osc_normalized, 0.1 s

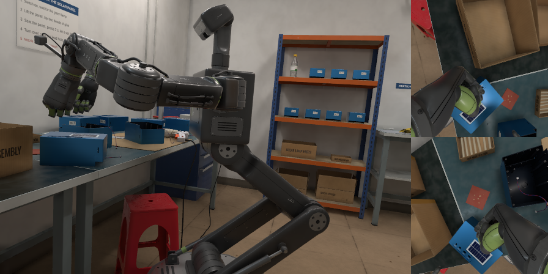R 544 -103 894, 22 80 -55, 30 -60 -75, 0, tips 21 44 80, 17 47 124, 6 43 75, -10 40 66, -22 39 60. L 552 88 900, 24 -80 -55, -30 -60 74, 0, tips 21 -44 80, 18 -48 125, 6 -44 74, -10 -40 66, -23 -39 60. Base. Camera 285 1100 965, -20 -97 -12, -98 19 7

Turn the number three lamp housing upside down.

[-0.143, 0.025, -0.059, -0.002, -0.058, 0.009, 1.00, 0.000, 0.000, 0.000, 0.000, 0.000, 0.000, 0.000, 0.000, 0.000, 0.000, 0.000, 0.000, 0.000, 0.000, 0.000, -0.150, 0.026, -0.055, -0.012, -0.044, 0.008, 1.00, 0.000, 0.000, 0.000, 0.000, 0.000, 0.000, 0.000, 0.000, 0.000, 0.000, 0.000, 0.000, 0.000, 0.000, 0.000, 0.000, 0.000, 0.000]
